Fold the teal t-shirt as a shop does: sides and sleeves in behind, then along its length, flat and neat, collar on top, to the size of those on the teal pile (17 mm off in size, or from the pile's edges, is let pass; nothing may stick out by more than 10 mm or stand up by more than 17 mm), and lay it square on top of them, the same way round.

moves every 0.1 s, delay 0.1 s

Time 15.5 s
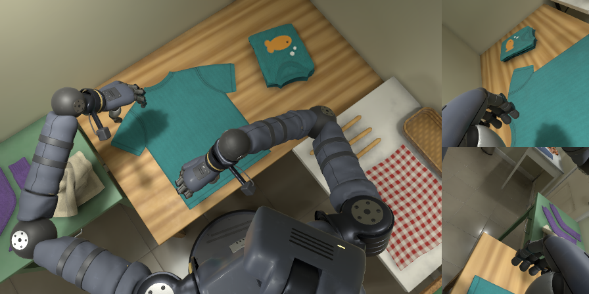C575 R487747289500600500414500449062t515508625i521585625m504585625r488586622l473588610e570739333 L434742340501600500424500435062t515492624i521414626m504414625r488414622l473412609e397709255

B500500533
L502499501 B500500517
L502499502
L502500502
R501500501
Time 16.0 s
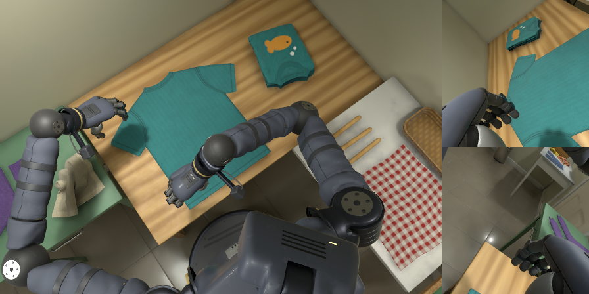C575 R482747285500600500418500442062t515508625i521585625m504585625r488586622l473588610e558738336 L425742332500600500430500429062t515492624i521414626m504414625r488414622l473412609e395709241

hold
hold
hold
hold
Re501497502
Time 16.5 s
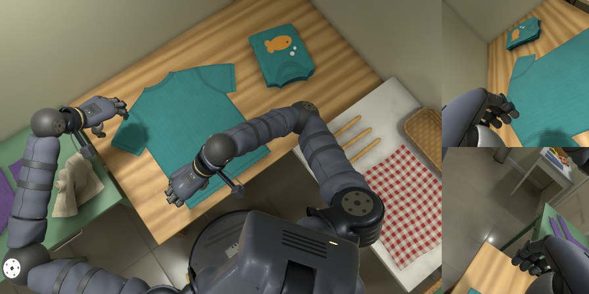C575 R482747285500600500418500443062t515508625i521585625m504585625r488586622l473588610e558739336 L426742332500600500430500429062t515492624i521414626m504414625r488414622l473412609e395709241

Re505484510
Re508470516
Re509463517
Re509462515
Re508461513
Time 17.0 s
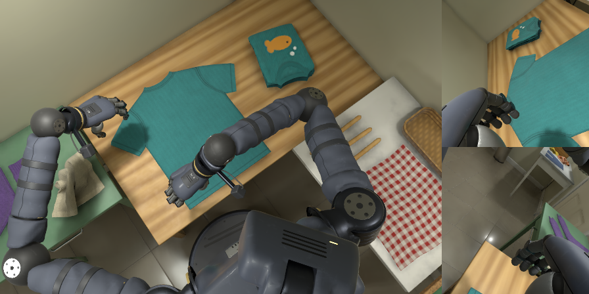C575 R482747285500600500418500443062t515508625i521585625m504585625r488586622l473588610e561728342 L426742332500600500430500429062t515492624i521414626m504414625r488414622l473412609e395709241

Re507462511
Re506461509
Re504463506
hold
hold
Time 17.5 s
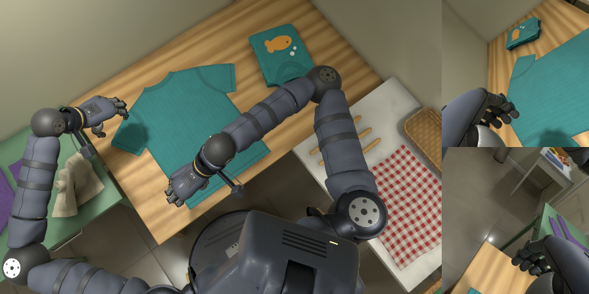C575 R482747285500600500418500443062t515508625i521585625m504585625r488586622l473588610e564707347 L426742332500600500430500429062t515492624i521414626m504414625r488414622l473412609e395709241

hold
R500502500t500501500i500498500m500498500r500498500l500501499 L500502500t500498500i500501500m500502500r500502500l500501500
R500504500t500510500i500490500m500490500r500490500l500493500 L500505500t500490500i500509500m500510500r500510500l500510500
R500508500t500512500i500488500m500488500r500488500l500492499 L500510500t500488500i500511500m500512500r500512500l500512500
R499512500t500511500i500488500m500488500r500488500l500493499 L499514500t500489500i500512500m500512500r500512500l500510500
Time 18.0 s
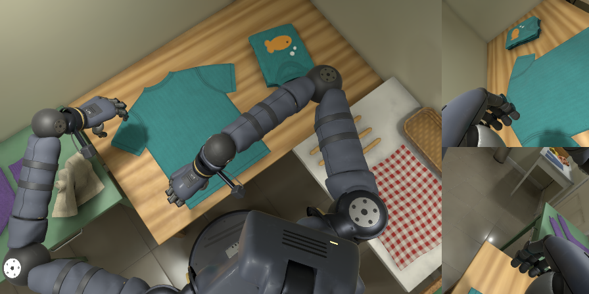C575 R482748285500600500418500443051t515513625i521579625m504579625r488580622l473583611e564707347 L426744332500600500430500429051t515486625i521420626m504420626r488420622l473419610e395709241

R499518500t500510500i500495500m500495500r500495500l500492499 L498519501t500497500i500506500m500505500r500505500l500503500
R499522500t500503500i500495500m500495500r500495500l500496500e501510499 L498524501t500498500i500504500m500503500r500503500l500504500
R499524500500499500500t500503500l500496500 L498528501500501500500t500501500
R499526500t500504499i500497500m500498500l500496500 L498529501t500492498i500506499m500503499l500502500
R499527499t501514496i500492498m500496499 L498530501t500497500i500501500m500501500
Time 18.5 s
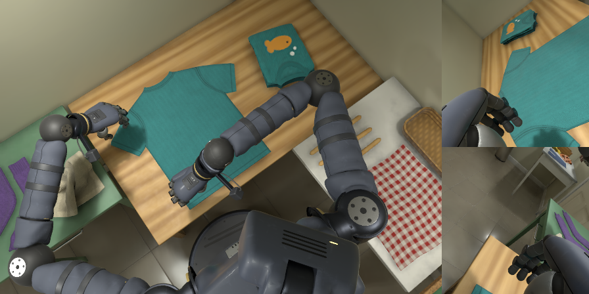C575 R481759285501600500419500442031t515523625i521569625m504569625r488570622l473574609e564712347 L425756333500600500429500430035t515480624i521429626m504429625r488429622l473427609e396714240

R498528500t500501500i500499500m500499500 L498531501t500493499i500504499m500502499
R498527500i500502500 L498531501t499501501i500498500m500499500
R499527500i500504501m500502501 L498531501e503510502
R499527500m500501500 L498530501500501500500e503509502
R499527499500499501500 L498530501
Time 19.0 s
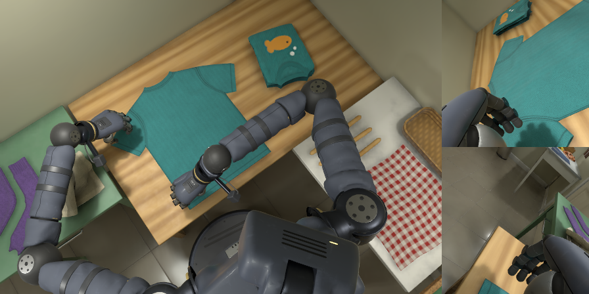C575 R480774285501600500419500442027t515526624i521568625m504568625r488569622l473571609e565721345 L423772333501600500429500430031t515476624i521431625m504430625r488429622l473427609e397721240

R498525500 L498528501t500501500
R499523500 L498526501
R499519500 L499521501
R500515500 L499517500
R500510500 L499511500
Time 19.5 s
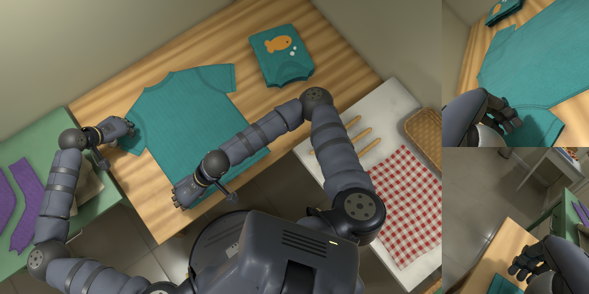C575 R480786285500600500419500441028t515526624i521568625m504568625r488569622l473571609e565728342 L422786334501600500428500430032t515477625i521430625m504430625r488429622l473427609e399727241

R500506500 L500506500500501501500
L500502500
hold
hold
R500502500 L500503500
R500506500 L500506500
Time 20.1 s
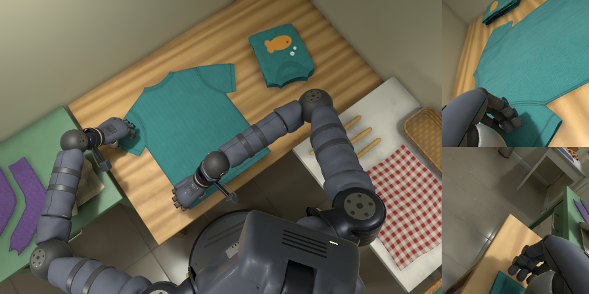C575 R480788285500600500419500441028t515526624i521568625m504568625r488569622l473571609e565730342 L422789334500600500428500431032t515477625i521430625m504430625r488429622l473427609e400728242

R500508500e498500499 L501507500
R500508500e498500499 L501507500
R500507500 L500507500
R500506500 L500507500
R500504500 L500504500
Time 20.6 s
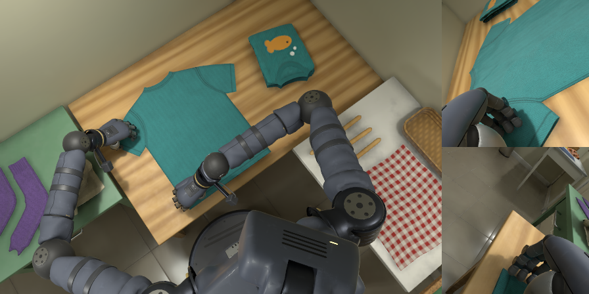C575 R479792285500600500419500441028t515526624i521568625m504568625r488569622l473571609e565731341 L422793334500600500428500431032t515477625i521430625m504430625r488429622l473427609e401729242

R500503500 L500503500
R501502500 L500502500
R501502500 L500502500
hold
R500501500
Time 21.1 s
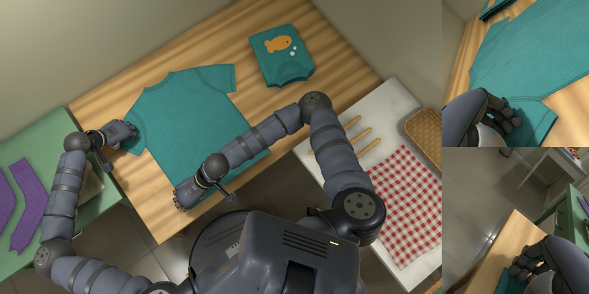C575 R480794285500600500419500441028t515526624i521568625m504568625r488569622l473571609e565732341 L422794334500600500428500431032t515477625i521430625m504430625r488429622l473427609e401730242

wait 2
Lm500500501
Lt501500500i500499501
R500501500499500501500t500499500 L500502500501500499500
R500501501499500502500t500502500i500499500r500495500l500496500 L500502500502500498500t500497500i500501500m500501500r500505500l500505500
R501501501t501510498i500495499m500498500r500494500l500494500 Lt501488498i500505499m500503499r500507500l500507500
R502501502t502520494i500490497m500495498 L501502501t502479494i500510497m500506498
Rt503531488i499484495m500492497r500497500 L502502502t503470489i499516495m500509497r500504500l500504500
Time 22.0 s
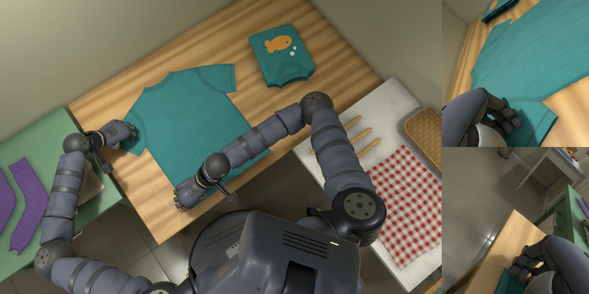C575 R480794285498600499419498441025t515528624i521567625m504568625r488565622l473567609e566732341 L422794334501600502428502431028t515474624i521432625m504431625r488433622l473431610e401731242

R501500501t504529487i499484495m500491497r500498500l500498500 L502501502t503472487i499516494m500510497r500503500
R502500501m500493498r500498500l500498500 L502500501t502483492i500511496r500503500l500503500
R502500501t503518491i500486495m500494499r500497500l500497500 L502500501t502484493i500513496m500505499r500503500l500503500
R502500501t503518490i500484494m500494498r500496500l500496500 L502500501m500503500r500503500l500503500
R502500501t503519490i499483494m501493498r500496500l500496500 L502500502t502485492i499516495m500504499r500504500l500503500
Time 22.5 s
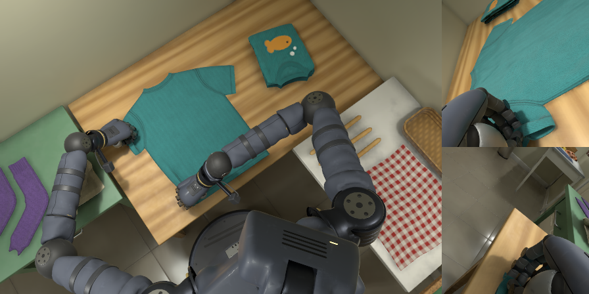C575 R481794286498600499419498441000t516547619i521560624m504559623r488560622l472562609e568732341 L423794335502600501428502431000t516451618i521439624m504442622r488439622l472437610e402731243

R502500502t503520490i499482494 L502500502t502486493m500505499l500504500
R502500502t503520489i499482493m501493498r500498500l500498500 L502500502t503483491i499517494m500506499r500503500
R502500502t503521489i499481493m500492498r500498500l500498500 L502500501t503481490i499518493r500502500l500503500
R502500501t503522488m500492497r500498500l500498500 L502500502t503480490i499519493m501506498r500503500
Ri499480492m500492497r500498500 Lt503480489m501506497l500502500
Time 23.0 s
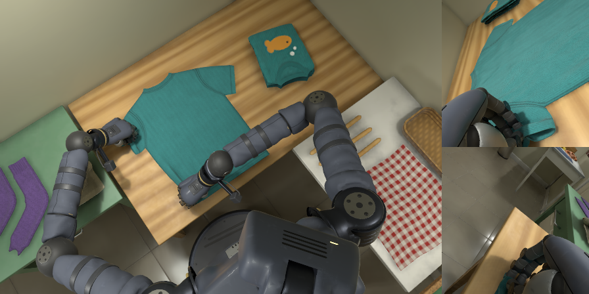C575 R482794287498600499419498441000t516547620i520560625m504558624r488556622l472558609e569732341 L424794336502600501428502431000t516452619i520440625m504444623r488444622l472442610e402731243

Rt503523488i500479492m500492497r500498500l500498500 L501501501t503479488i499520492m501507497r500502500
Rt503523487 L501501501i500521492m500508497r500502500l500502500
Rt503523487m500491496r500498500 Li500521492
Rt504522488i496481492m501490496l500498500 Lt503478488
Rr500498500 Lt503478488i497520492m501508497r500501500l500501500
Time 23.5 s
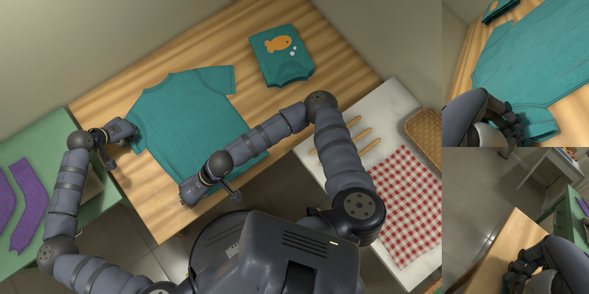C575 R482794287498600499419498441000t515549619i524556625m504558624r488554622l472556609e569732341 L425794336502600502428502431000t517451619i523442625m504445624r488447622l472445610e402731244

Li499521491r500501500l500501500
Rt505523487i498480491m501489496 Lt504478487l500502500
Lt503478487m501508496r500502500
Rr500499500l500499500 Li491517493
Lt502480488
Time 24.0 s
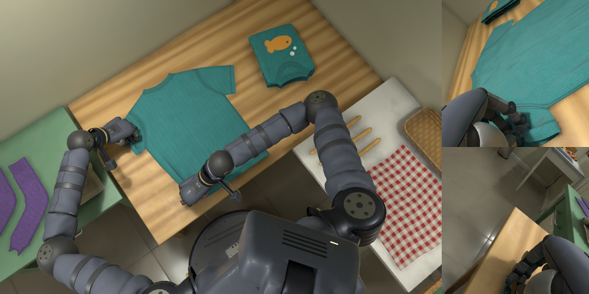C575 R482794287498600499419498441000t511549620i516558625m504558626r488552622l472554609e569732341 L425794336502600502428502431000t517448619i530446624m504446624r488448622l472447610e402731244

Lm500509496l501501500
Rm500488494 Li493518492
Li493519491r500501500
Lt503481489
Rt508524487 Lt503481489i491515493m501509496l500501500
